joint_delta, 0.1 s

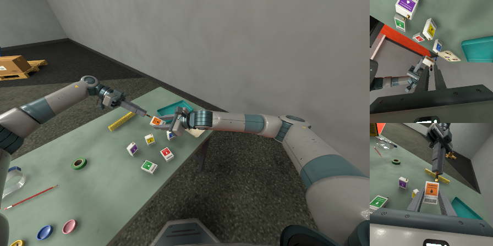R joints 66 32 -81 120 -145 40 25, 595 98 157, 43 78 -45, 90 -37 22, 44. L joints 75 47 -75 80 -42 77 -55, 629 171 198, -22 -84 -50, 93 -2 -37, 16. Torso joints 734. Camera 137 -5 611, 70 -5 -71, -7 -100 0

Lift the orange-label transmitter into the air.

R500500500500500500500490 L549507415501550471851500
